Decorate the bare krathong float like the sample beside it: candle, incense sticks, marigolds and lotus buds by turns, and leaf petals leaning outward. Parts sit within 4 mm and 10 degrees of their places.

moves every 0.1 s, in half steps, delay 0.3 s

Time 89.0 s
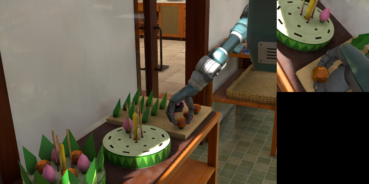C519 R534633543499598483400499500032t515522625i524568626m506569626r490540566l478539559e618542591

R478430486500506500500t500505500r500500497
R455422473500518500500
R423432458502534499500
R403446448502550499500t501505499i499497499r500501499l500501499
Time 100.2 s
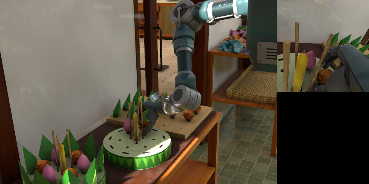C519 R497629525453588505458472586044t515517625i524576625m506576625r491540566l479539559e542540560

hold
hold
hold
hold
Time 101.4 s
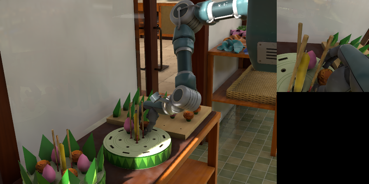C519 R497629525453588505458472586044t514517624i524576625m506576625r491540566l479539559e542540560

hold
hold
hold
Rt499498501
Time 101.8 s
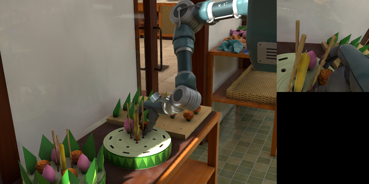C519 R497629525453588505458472586044t514517624i524576625m506576625r491540566l479539559e542540560

hold
Rt500498501
hold
hold
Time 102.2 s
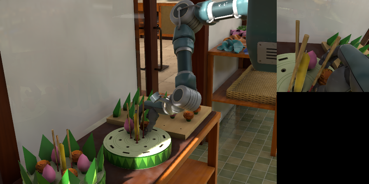C519 R497629525453588505458472586044t514517625i524576625m506576625r491540566l479539559e542540560

Rt500497500
hold
hold
hold
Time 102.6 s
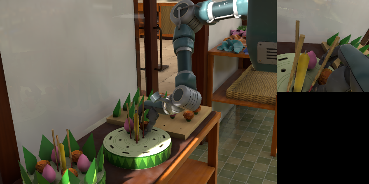C519 R497629525453588505458472586044t515517625i524576625m506576625r491540566l479539559e542540560

hold
hold
Rt500497499
hold
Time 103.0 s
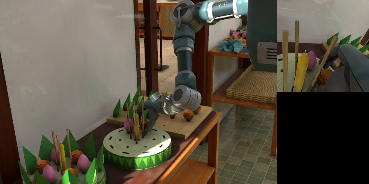C519 R497629525453588505458472586044t515517625i524576625m506576625r491540566l479539559e542540560

hold
hold
hold
Rt499499501
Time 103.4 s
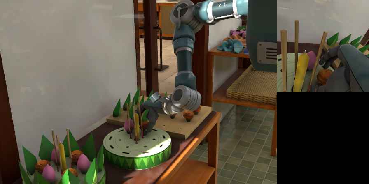C519 R497629525453588505458472586045t515516624i524576625m506576625r491540566l479539559e542540560

hold
hold
hold
hold
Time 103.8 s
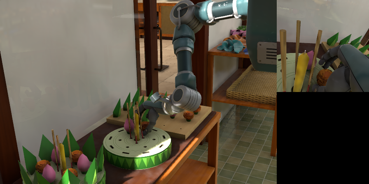C519 R497629525453588505458472586045t515516624i524576625m506576625r491540566l479539559e542540560

hold
hold
Rt499499500
hold
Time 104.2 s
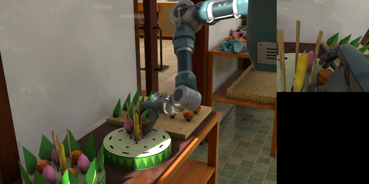C519 R497629525453588505458472586045t515516624i524576625m506576625r491540566l479539559e542540560

hold
hold
hold
hold
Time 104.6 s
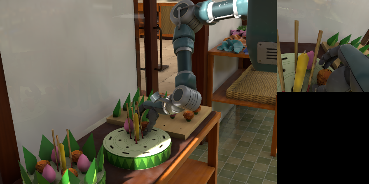C519 R497629525453588505458472586045t515516624i524576625m506576625r491540566l479539559e542540560

hold
hold
hold
hold
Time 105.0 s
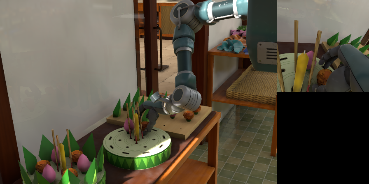C519 R497629525453588505458472586045t515516624i524576625m506576625r491540566l479539559e542540560

Rt498500500
hold
hold
hold
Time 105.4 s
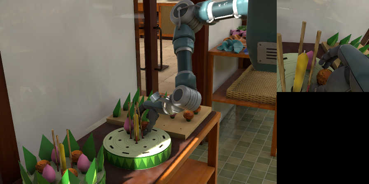C519 R497629525453588505458472586045t515516624i524576625m506576625r491540566l479539559e542540560

hold
hold
hold
hold
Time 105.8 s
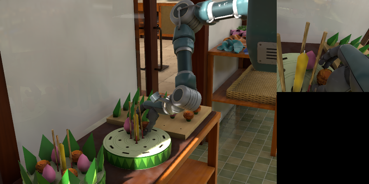C519 R497629525453588505458472586045t515516624i524576625m506576625r491540566l479539559e542540560

hold
hold
hold
hold
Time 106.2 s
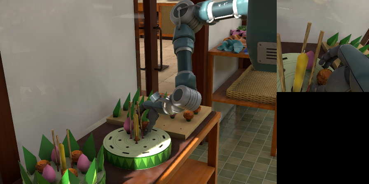C519 R497629525453588505458472586045t515516624i524576625m506576625r491540566l479539559e542540560

hold
hold
hold
hold
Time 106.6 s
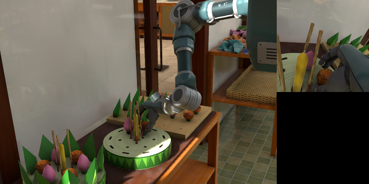C519 R497629525453588505458472586045t515516624i524576625m506576625r491540566l479539559e542540560

hold
hold
Rt498500500
hold
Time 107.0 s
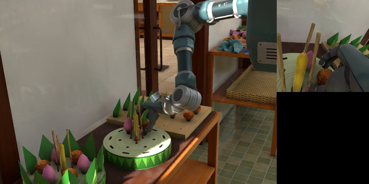C519 R497629525453588505458472586045t515516624i524576625m506576625r491540566l479539559e542540560

hold
hold
hold
hold
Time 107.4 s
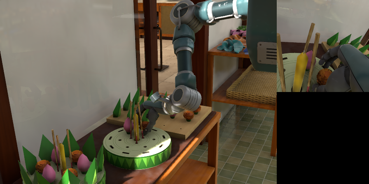C519 R497629525453588505458472586044t515517624i524576625m506576625r491540566l479539559e542540560

hold
hold
hold
hold
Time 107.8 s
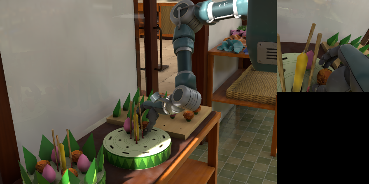C519 R497629525453588505458472586044t515517624i524576625m506576625r491540566l479539559e542540560

Rt498499499
hold
hold
hold
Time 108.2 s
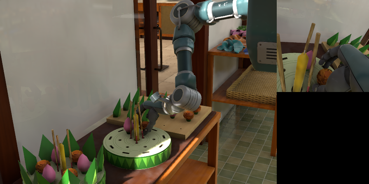C519 R497629525453588505458472586044t515517624i524576625m506576625r491540566l479539559e542540560

Rt498499500
Rt498499501
hold
hold
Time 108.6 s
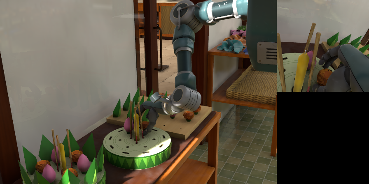C519 R497629525453588505458472586045t515516624i524576625m506576625r491540566l479539559e542540560

hold
Rt498499500
hold
hold
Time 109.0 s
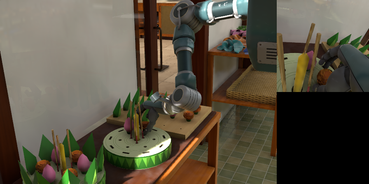C519 R497629525453588505458472586044t515517624i524576625m506576625r491540566l479539559e542540560

hold
hold
Rt499499500
R501496497501498497500
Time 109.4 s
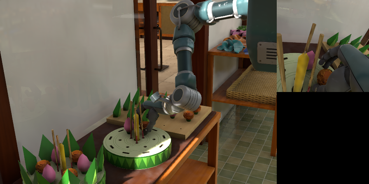C519 R497629525453588505458472586044t515517624i524576625m506576625r491540566l479539559e542540560

R504484494499494494500e508490512
R505472488497490490500e516482523
R506466486496484487500t501501500e516464528
R507464483494480483500e510450520
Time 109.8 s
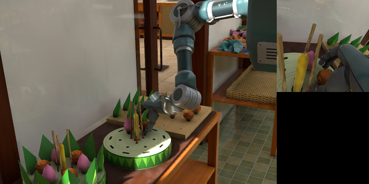C519 R497627525455589504454474585045t514516624i524576625m506576625r491540566l479539559e543539561

R507460483495480480500
R509456487496484482500
R512452496496490484500
R513452505496496487500
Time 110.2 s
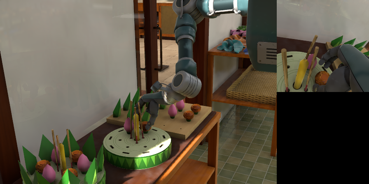C519 R499619521467594495441484579044t515517624i524576625m506576625r491540566l479539559e545529566

R512456507496498488500
R509468505497500490500
R504484500
hold
